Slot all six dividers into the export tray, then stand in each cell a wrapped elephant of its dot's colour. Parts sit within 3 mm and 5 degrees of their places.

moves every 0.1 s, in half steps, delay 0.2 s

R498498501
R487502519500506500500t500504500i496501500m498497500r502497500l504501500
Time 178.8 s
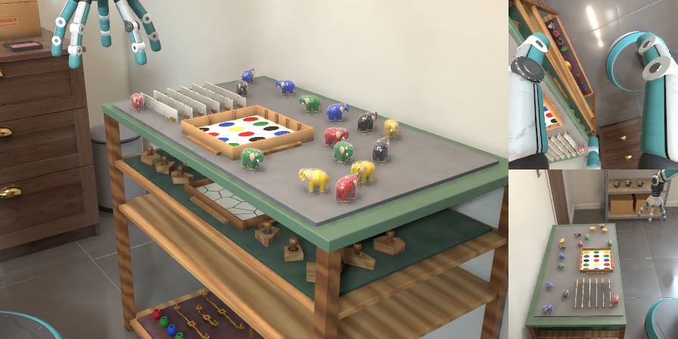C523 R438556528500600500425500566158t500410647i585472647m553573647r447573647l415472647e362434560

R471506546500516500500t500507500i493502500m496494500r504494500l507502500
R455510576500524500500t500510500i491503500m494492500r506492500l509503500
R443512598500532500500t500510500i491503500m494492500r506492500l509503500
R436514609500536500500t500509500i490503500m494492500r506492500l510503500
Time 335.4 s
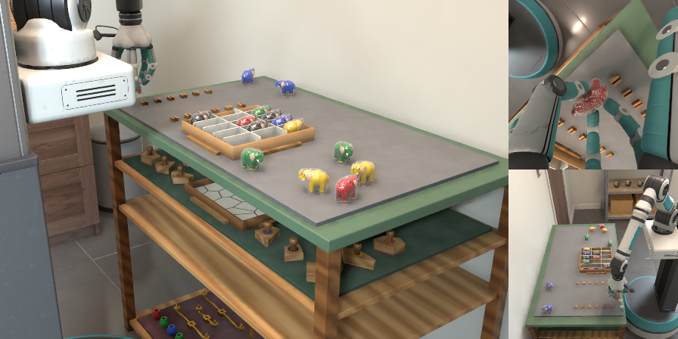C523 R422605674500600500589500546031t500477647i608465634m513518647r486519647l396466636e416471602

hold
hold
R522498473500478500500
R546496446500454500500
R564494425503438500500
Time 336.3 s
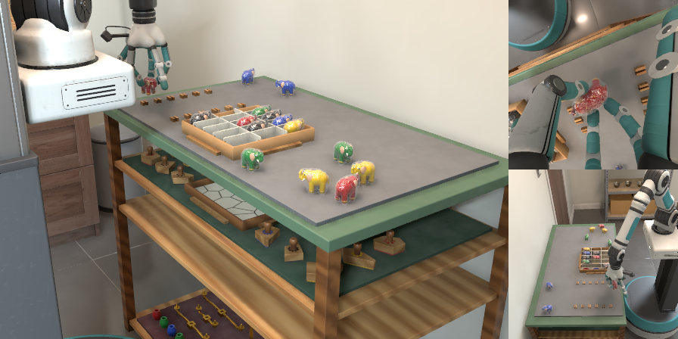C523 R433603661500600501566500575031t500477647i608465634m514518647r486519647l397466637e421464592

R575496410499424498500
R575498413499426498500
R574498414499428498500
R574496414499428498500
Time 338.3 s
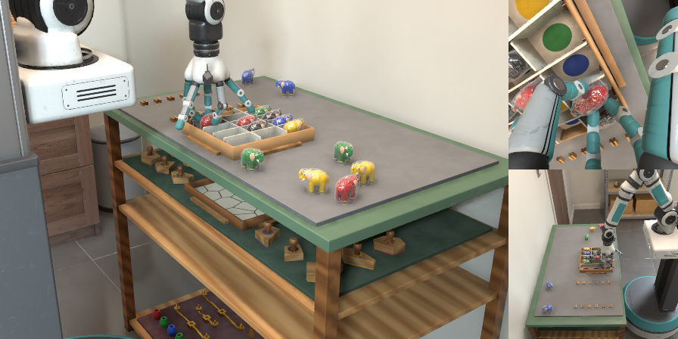C523 R475614614500600500435500576031t500477647i608465634m514518647r486519647l397466637e442462578

Rm501501500r499501500
Rt500499500m501501500r499501500
Rt500499500m501502500r499502500l499500500
Ri501500499m501502500r499501500l497499498
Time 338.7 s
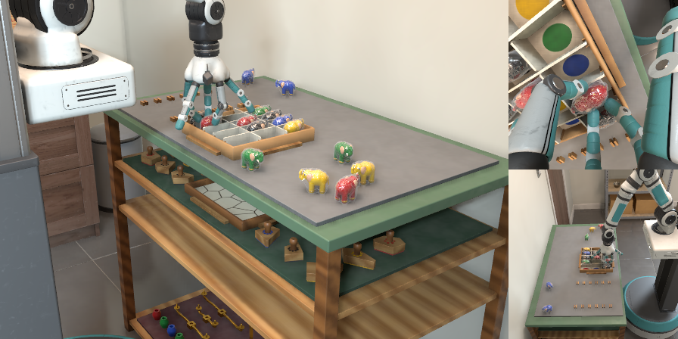C523 R475614614500600500435500576032t500475647i608465634m514519647r486520647l397466637e442462578

Ri503499498l496499496
Ri504499496l496499496
Rm500500499l494498495
R499490498t500500499i503499497l493498494
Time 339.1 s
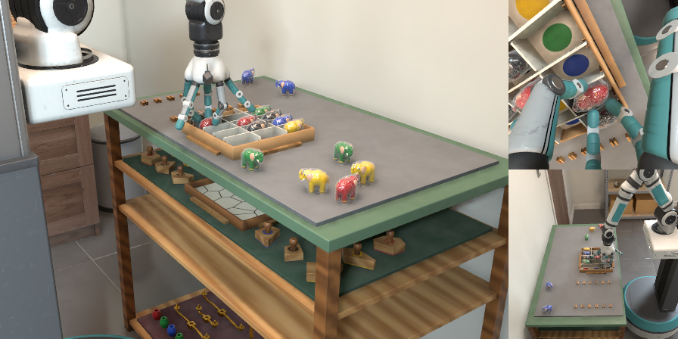C523 R475614614500600500435500576036t500474647i608465633m515521647r485521647l395466636e442462578

R499476498i502499498r501499500
R500474497
R500486497l497499497
R500496497
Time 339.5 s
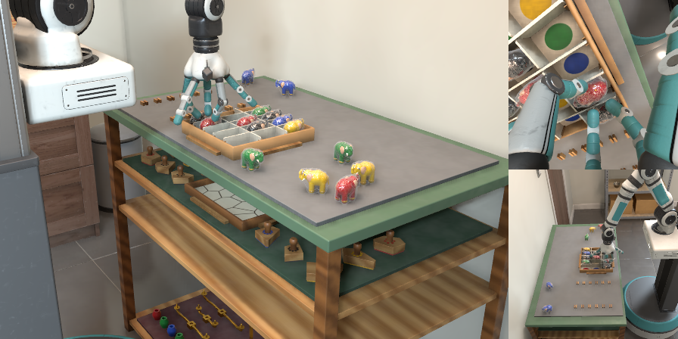C523 R475611614500600500435500576035t500474646i612464630m515521646r485521647l390464631e441461576

hold
hold
R500482497t500497500m502503500r498503499
R500470497
R497476497r498503500
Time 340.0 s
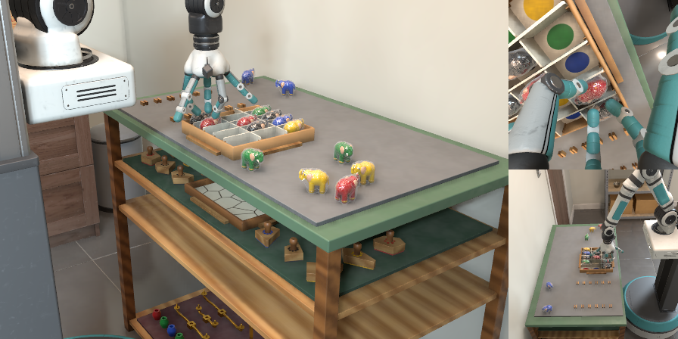C523 R475610614500600500435500576035t500474646i612463629m515521646r485520647l389464631e440460575

hold
hold
hold
B500503500
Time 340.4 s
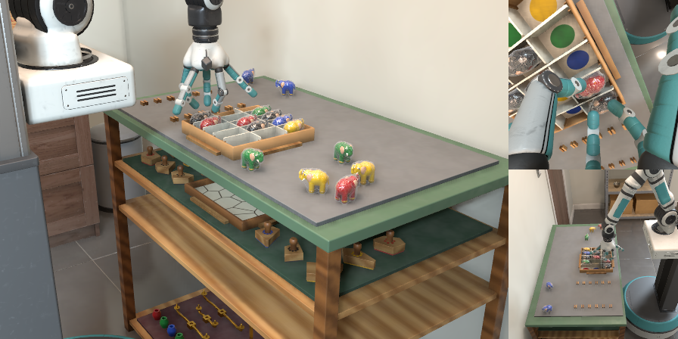C523 R475606614500600500435500576041t500472646i612463629m517523646r483523646l389464631e437458573

B500511500
B500523500
B500535500
B501545499
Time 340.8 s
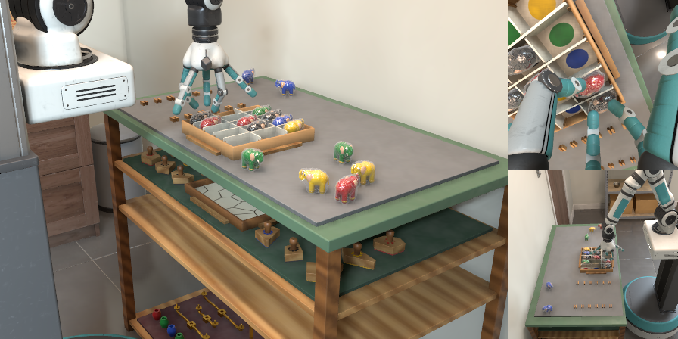C523 R474606615500600500435500576041t500471646i612463629m517524646r483523647l389464631e436458574

B501553499
B501558500
B500559500
B500559499
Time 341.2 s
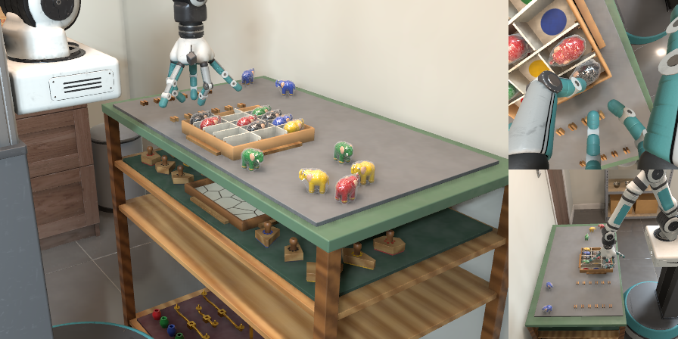C523 R465606628500600500435500576041t500471646i612463629m517524646r483523647l389464631e426458590

B501556499
B501550500
B500542500
R503498495 B500533500
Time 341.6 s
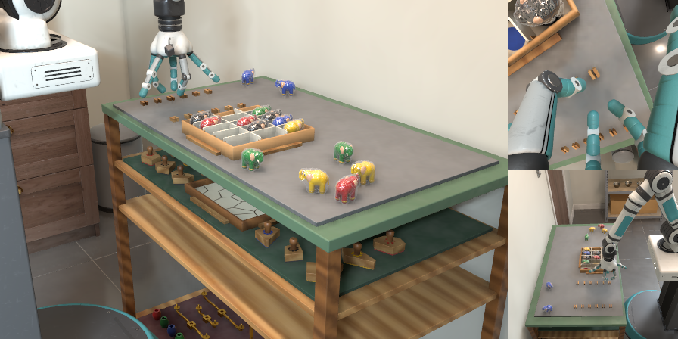C523 R449606653500600500435500576041t500471646i612463629m517524646r483523647l389464631e411458611

B500522500
B500510500
hold
hold
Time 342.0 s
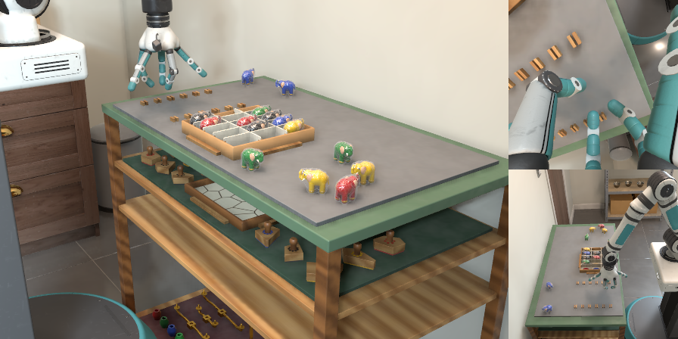C523 R441606664500600500435500576041t500471646i612463629m517524646r483523647l389464631e403458623

hold
hold
hold
hold
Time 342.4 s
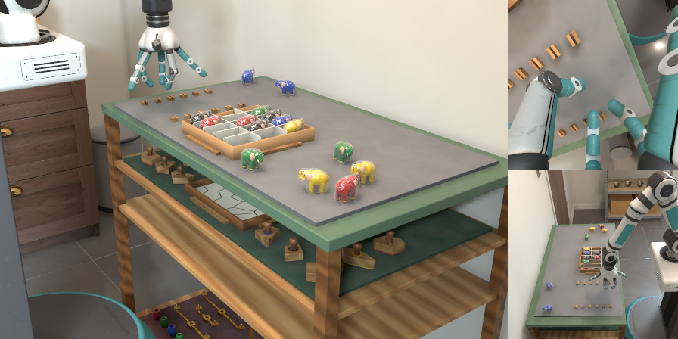C523 R441606665500600500435500576041t500471646i612463629m517524646r483523647l389464631e403458624

hold
R521498524500498500500
R543498555502494499500
R559500579502492499500
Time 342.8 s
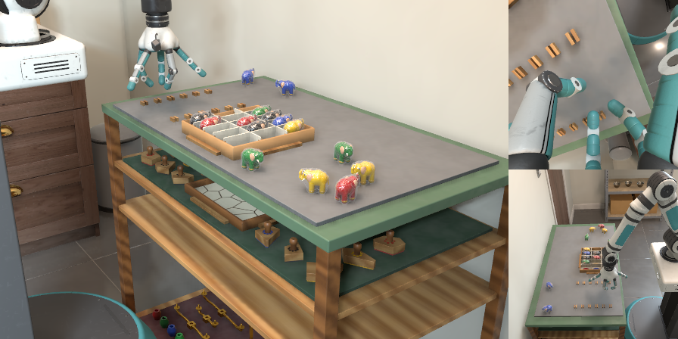C523 R440606665500600500435500576041t500471646i612463629m517524646r483523647l389464631e403458624

R568500589502492499500
R571500592502490499500
R571500592502490499500
R572500591502492499500
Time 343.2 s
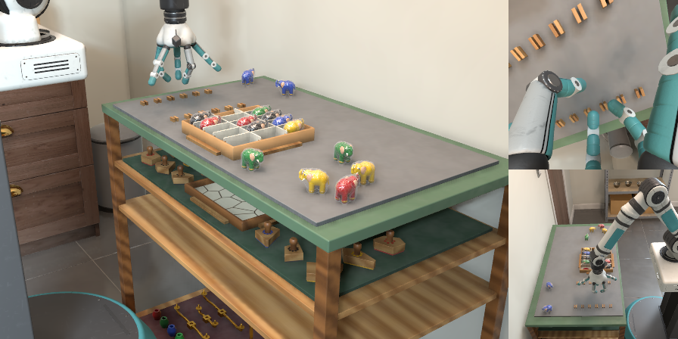C523 R453606682500600500431500573041t500471646i612463629m517524646r483523647l389464631e410465633

R572498591502492499500
R571498592504490499500
R572498594504490499500
R571498592503492497500
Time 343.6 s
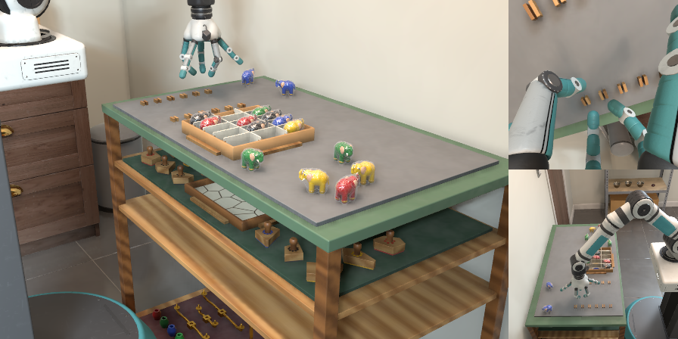C523 R469607702501600500426500568041t500471646i612463629m517524646r483523647l389464631e418477644

R568498589503492497500
R560498578503492497500
R552498566503492497500
R548498561503494497500
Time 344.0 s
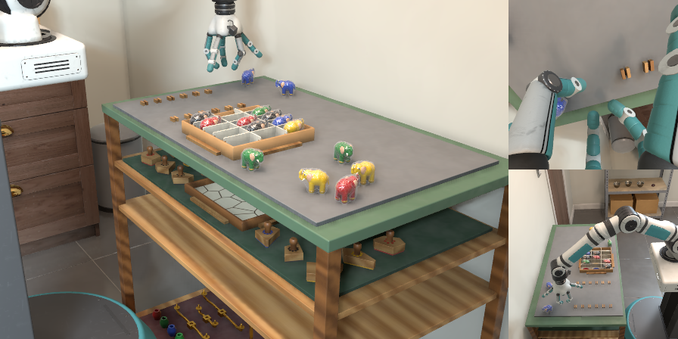C523 R484607723501600501422500562041t500471646i612463629m517524646r483523647l389464631e426494654

R541510552503496497500
R533522543502496499500
R518516524
hold
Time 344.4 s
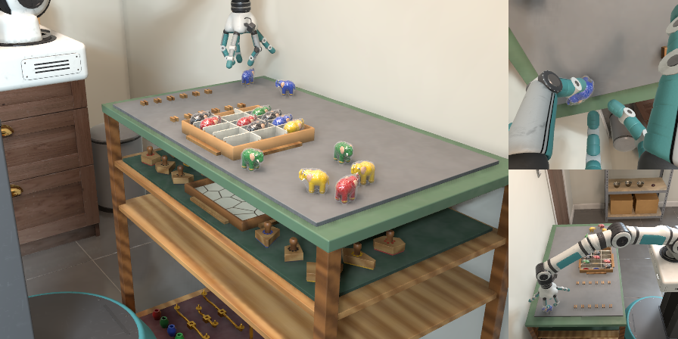C523 R495608737502600502419500559041t500471646i612463629m517524646r483523647l389464631e431514661

R502494499
hold
hold
R502516499502500499500
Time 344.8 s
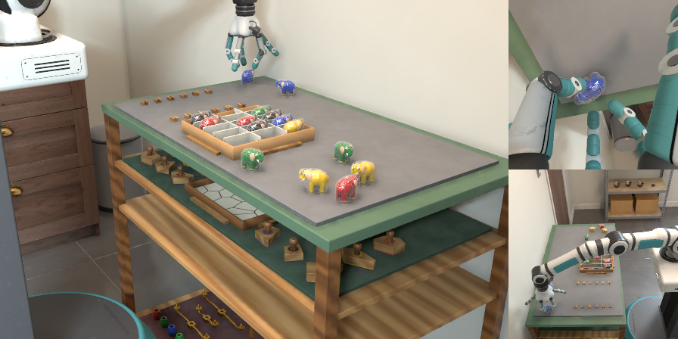C523 R497611740502600502418500558041t500471646i612463629m517524646r483523647l389464631e433523663

R503534500
R502534499
R499520498
R497508497
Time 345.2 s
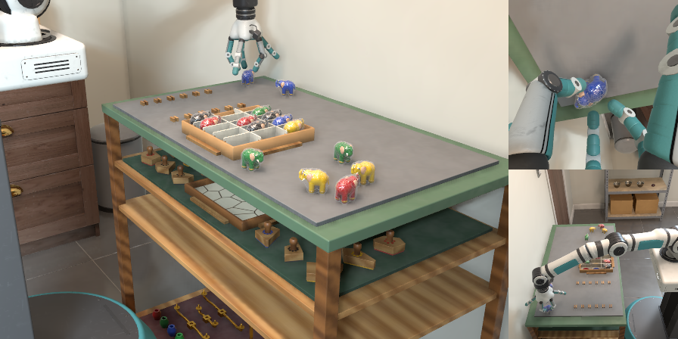C523 R497614741502600503418500558041t500471646i612463629m517524646r483523647l389464631e433526663

hold
hold
hold
hold
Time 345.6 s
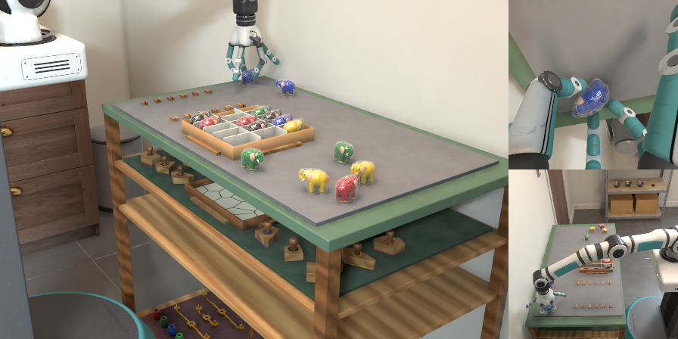C523 R498618741502600503418500558041t500471646i612463629m517524646r483523647l389464631e433528663

hold
R499496496
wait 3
Rt500503500m498498500r502497500
Rt500506500m496495500r504494500
Rt500509500m494492500r506492500
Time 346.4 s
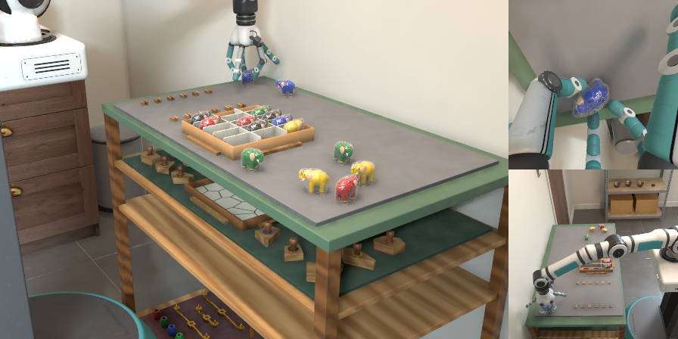C523 R498618741502600503418500558041t500471646i612463629m517524646r483523647l389464631e433528663

Rt500504500m497496500r503495500
Rt500499500r500499499
Rt500503498i499501501m499498498r502496497l500500499
Ri496502504r502497498l501500501
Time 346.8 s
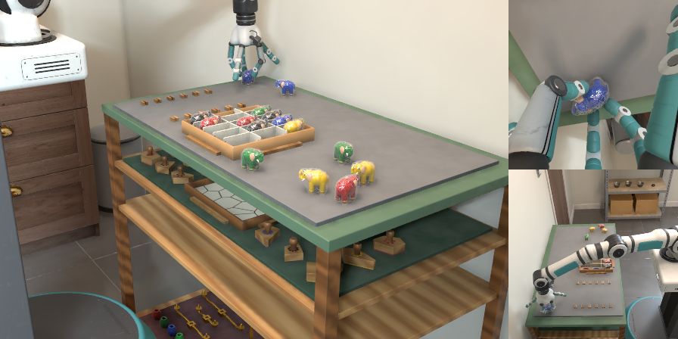C523 R498618741502600503418500558031t500476647i612463629m514519647r486519648l389464631e433528663

Rt500505498i495502504m499499499l502501501
Ri495502504l501500501
Rt500504499i495501504m499498500
R497494497l504501503
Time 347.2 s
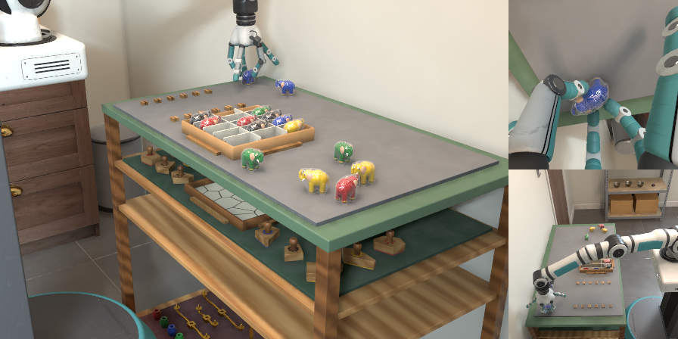C523 R498618741502600503418500558030t500477647i608465633m513519646r486519647l392465633e433528663

R497490497r502496499l501501501
R499480496
R499466496i499501501l501500501
R499454496
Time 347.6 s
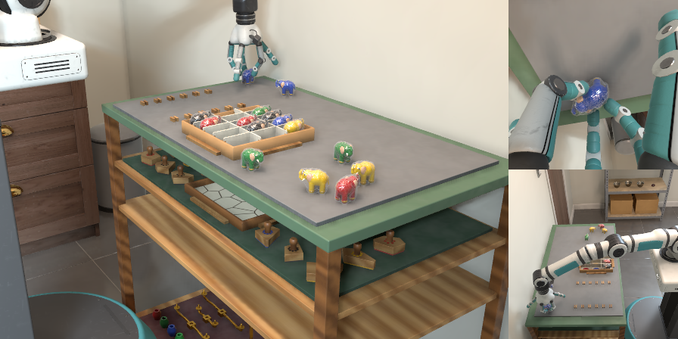C523 R497617741502600503418500558030t500477647i605466636m513519647r487519647l394465635e433527663

R497448497l501500500
R497452497
R499462496
R499476496
